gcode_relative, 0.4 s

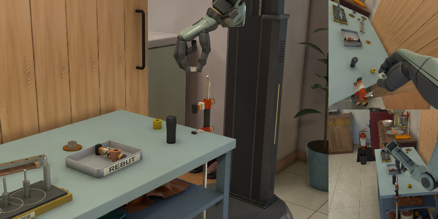R 543 153 209, 1 0 -100, 67 -74 1, 18, tips 20 36 148, 31 71 149, 8 74 150, -14 52 67. Camera 1701 1033 482, -73 -63 -28, -65 76 1

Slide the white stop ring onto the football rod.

G91 G1 X-30.5 Y34.2 Z-2.6 A0.0 B0.0 C0.0 S2.9
